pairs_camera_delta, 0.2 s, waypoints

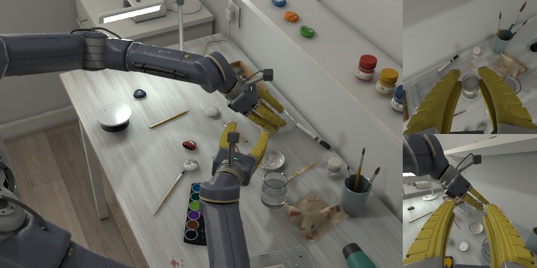R 116 0 1409, 33 -60 73, 94 27 -20, 63. L 206 -38 1526, 75 49 44, 0 67 -75, 36. Camera 1168, -1 -75 -67

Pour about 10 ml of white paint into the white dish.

R: position x=-12 y=-1 z=+10 rotation rx=+0.9 ry=+2.1 rz=-3.6 grip=-1 | L: position x=-34 y=-12 z=-33 rotation rx=-0.1 ry=+7.1 rz=+6.0 grip=-9
